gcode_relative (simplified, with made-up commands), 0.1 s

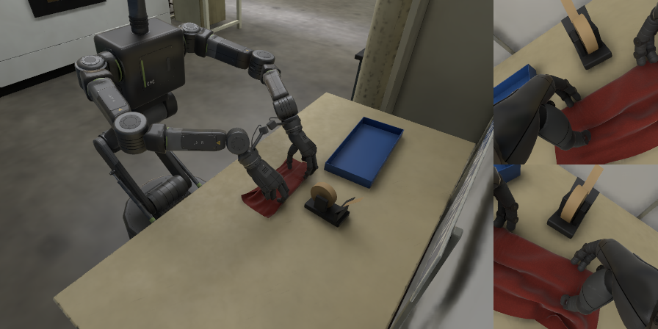R 694 -70 828, 1 17 -98, 100 0 1, 51, tips 15 12 124, 24 82 125, 6 76 123, -10 40 66, -22 40 59. L 695 81 827, 1 -17 -99, -100 0 -1, 51, tips 15 -12 124, 24 -82 126, 6 -75 122, -10 -40 66, -21 -39 60. Base. Camera 1105 -717 1592, -48 60 -64, 78 63 0

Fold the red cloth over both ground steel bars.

T1 G91 G1 X1.2 Y0.0 Z-1.2 A0.0 B0.0 C0.0 S43.8
T1 M100 (index) 0.0 -0.6 1.0
T2 G91 G1 X1.0 Y0.9 Z-0.8 A0.0 B0.0 C0.0 S44.0
T2 M100 (index) 0.0 1.7 -0.3
T2 M100 (middle) 0.0 1.0 -0.3
